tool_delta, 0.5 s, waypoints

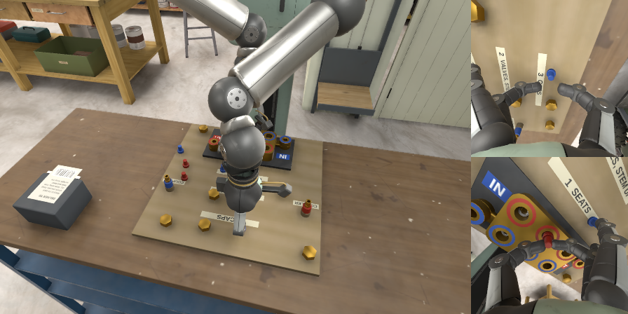R 22 550 606, -2 100 -2, -80 -3 -60, 7, tips 0 -14 128, 23 79 145, 0 10 130, -23 80 145. L 7 553 351, 0 100 3, -18 3 -98, 23, tips 0 21 129, 23 -102 129, 0 -19 131, -23 -102 129. Base. Camera 618, -1 71 70, 100 2 0

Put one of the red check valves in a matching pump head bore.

R501499509500500500493t500503498i500500500m500492496r500500500 L496500509500500500501t500500500i500501501m500500500r500500501 B500500500
